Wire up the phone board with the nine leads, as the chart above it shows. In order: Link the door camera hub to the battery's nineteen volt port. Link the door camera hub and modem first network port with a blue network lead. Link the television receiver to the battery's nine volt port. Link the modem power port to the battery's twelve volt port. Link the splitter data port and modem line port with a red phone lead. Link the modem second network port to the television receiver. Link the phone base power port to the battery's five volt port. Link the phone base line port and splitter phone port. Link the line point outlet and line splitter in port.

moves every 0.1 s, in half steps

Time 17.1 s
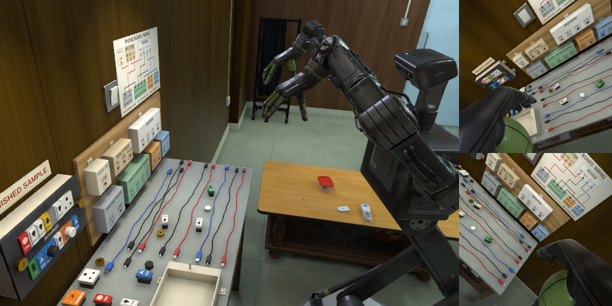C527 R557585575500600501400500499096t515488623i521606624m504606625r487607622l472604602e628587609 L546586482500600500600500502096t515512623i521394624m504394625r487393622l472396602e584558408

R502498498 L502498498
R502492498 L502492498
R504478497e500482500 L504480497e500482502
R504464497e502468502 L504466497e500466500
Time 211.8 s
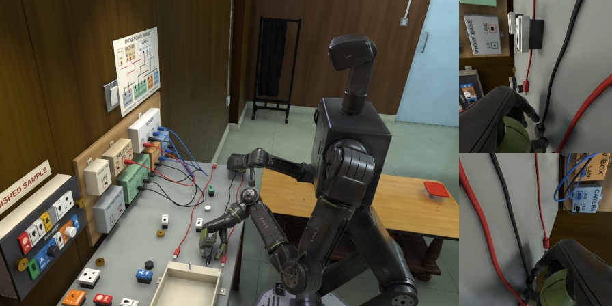C527 R518692584513568572402500517010t515529624i515565625m506544574r490541566l479539560e607680559 L494694448487567427598500482014t515473624i516433625m506456575r490460566l479461559e557674412

hold
Ri500496500 Lt500496500
Rt500504500i501496500 Lt500496500i500504500
Rt500504500i501495500 Li500504500
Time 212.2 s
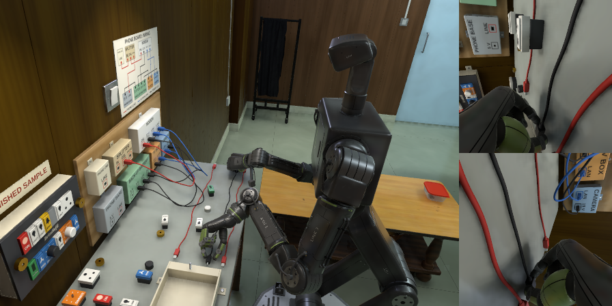C527 R518692584513568572402500517004t515534624i516561626m506544574r490541566l479539560e607680559 L494694448487567427598500482007t515469624i516437625m506456575r490460566l479461559e557674412

Rt500502499i500497499 Lt500496500i500504500
Rt501507497i501493497m500500498r500500498l500500499 Lt499496500i500504500
Rt501512495i502488495m500500497r500500497l500500497 Lt500499500i500502500
Rt501514496i502488496m500500497 Lt500494498i501507498m500500498r500500499l500500499
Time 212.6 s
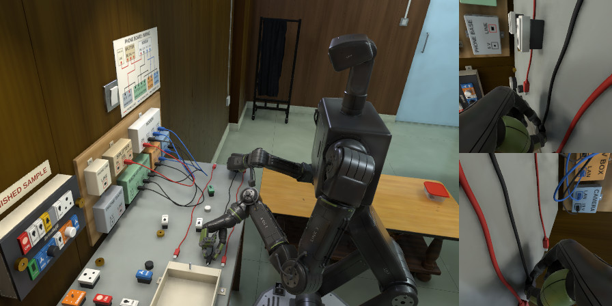C527 R518692584513568572402500517002t515535624i516559625m506544573r490541565l479540558e607680559 L494694448487567427598500482003t515467625i516440626m506456575r490460566l479461559e557674412

Rt501513496m500500497r500500497l501500497 Lt501489496i502512495m500500497r500500497l500500497
R500496500m500500497r500500497 L502498499t501487495i502513495m500500497
R500490500m500500497l501501498 L503490501t501486495i502513495m500500497r500500497
R499482498i502487495m500500497r500500497l500500498 L501482502t502486496m500500497r500500497l501499498e506504511
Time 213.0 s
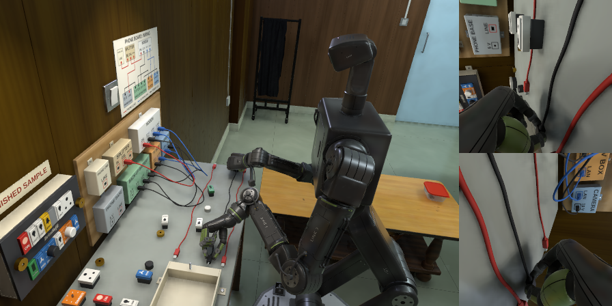C527 R518692584513568573402500517001t515535624i516559625m506544569r490540561l479540555e607680559 L494693448487567427598500482002t515466624i516442625m506456572r490460563l479460557e557674412

R501472496 L501472504m500500497l501499498e511510521
R501466496m500500497r500501497l500500498 L503466503m500500497r500500497l501499498e513510525
R501474496 L503476501m500500497r500499497l500500498e508506516
Rt502512496i502488496m500500497r500501498l500501498 L500490500
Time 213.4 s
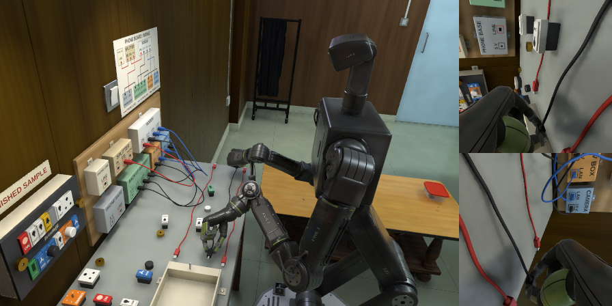C527 R518686583513568572402500517001t515535624i516559625m507544566r490541558l479540553e604680558 L494687449487567427598500483002t515466624i516442625m506455568r490460559l479459554e559675416

Lm500500497r500499497l500500498
Rm500501498r500501498
hold
Rm500501499r499501499l500501499 Lm500500497r500499499l500499499
hold
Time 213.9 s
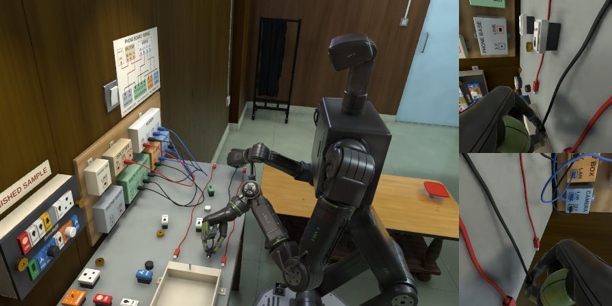C527 R518686583513568572402500517002t516535624i516559625m507545563r490542556l478541551e604680558 L494687449487567427598500483002t515466624i516442625m506455565r490459557l478459552e559675416

hold
hold
R497490497 L496488495e504504507
R491478491 L491474491e509508516
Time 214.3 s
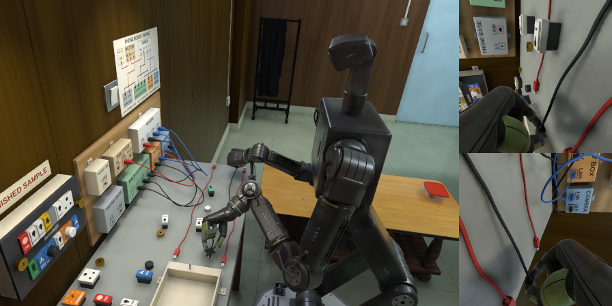C527 R518686583513568572402500517002t516535624i516559625m507545563r490542556l478542551e604680558 L494687449487567427598500482002t515466624i516442625m506455563r490458556l478458551e559676417

R482462483500498500500e460496518 L482458485500502500500e510508524
R475450475500494500500e447492524 L475444481500506500500e506506525
R471440463500486500500e444494508 L467438477500514500500e496502514
R467436452500480500500e443496494 L464440474498520501500
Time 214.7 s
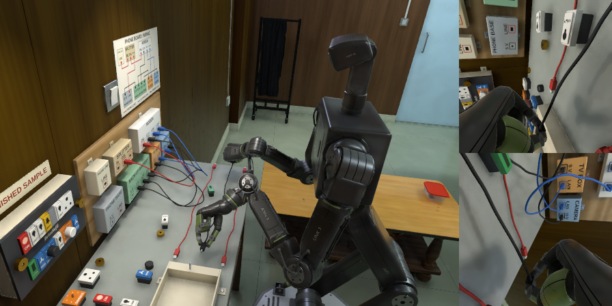C527 R513676578509568573401500512002t516535624i516559625m507545563r490542556l478542551e594679561 L488676445483567428597500478002t515466624i516442625m506455563r490458556l478458551e560677421

R466436444500472500500 L461448473499528503500
R469440439500466500500 L458454474501532502500
R470444436500464500500 L461460477500536500500
R468446437499464503500 L462462481500536500500
